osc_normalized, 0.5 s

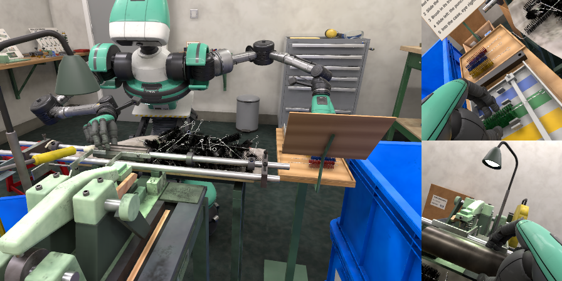R 639 14 765, 60 37 -71, 78 -8 63, 42, tips 15 20 124, 24 73 125, 7 79 125, -10 41 61, -21 40 55. L 364 648 727, -1 -1 -100, -100 8 1, 21, tips 14 -30 124, 24 -67 126, 6 -67 125, -10 -43 56, -22 -42 51. Base. Camera 1318 376 1092, -92 -10 -39, -10 99 -1

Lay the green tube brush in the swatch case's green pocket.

[0.000, 0.000, 0.000, 0.000, 0.000, 0.000, 0.44, 0.000, 0.000, 0.000, 0.000, 0.000, 0.000, 0.000, 0.000, 0.000, 0.000, 0.000, 0.000, 0.000, 0.000, 0.000, -0.002, 0.001, 0.018, 0.000, 0.000, 0.000, 0.45, 0.002, 0.024, 0.001, 0.001, -0.011, 0.000, 0.000, -0.004, 0.002, 0.002, 0.007, 0.035, -0.001, 0.007, 0.029, 0.000, 0.000, 0.000]
